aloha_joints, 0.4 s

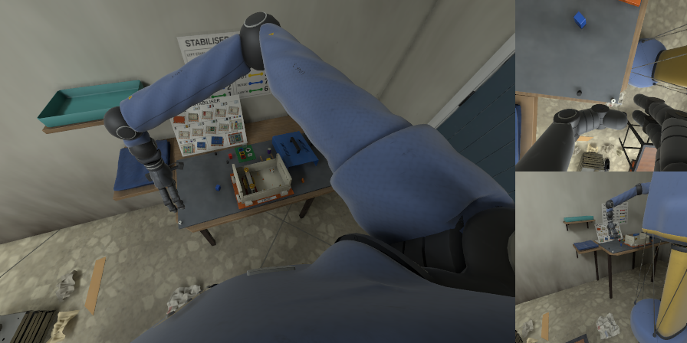R joints 96 -1 -109 100 -70 11 3, 581 204 934, -13 -2 -99, -98 -12 13, 21, tips 0 22 140, 15 65 178, -15 67 178. Torso joints 780. Base. Head -17 53. Camera 128 -23 1587, 58 -18 -80, -30 -96 0
[1.683, -0.014, -1.906, 1.738, -1.223, 0.186, 0.052, 0.14, 0.000, 0.022, 0.140, 0.015, 0.065, 0.178, -0.015, 0.067, 0.178, 0.780, 0.000, 0.000, 0.000, -0.300, 0.918]

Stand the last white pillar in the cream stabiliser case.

[1.594, -0.096, -1.972, 1.634, -1.167, 0.118, 0.033, 0.14, 0.000, 0.022, 0.139, 0.015, 0.065, 0.178, -0.015, 0.066, 0.178, 0.779, 0.000, 0.000, 0.000, -0.300, 0.918]
